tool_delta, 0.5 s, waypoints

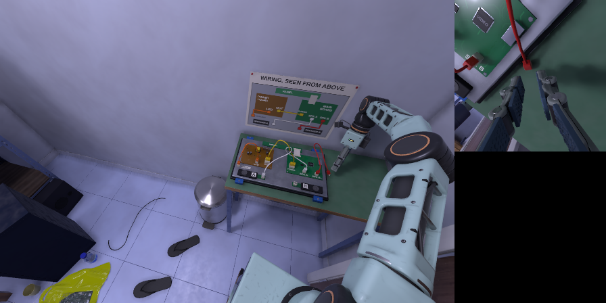R 491 676 469, -12 96 -25, 71 26 65, 21. Base. Camera 740, 0 78 63, 100 0 0

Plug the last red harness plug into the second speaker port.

R507499532497494502500 B500500500
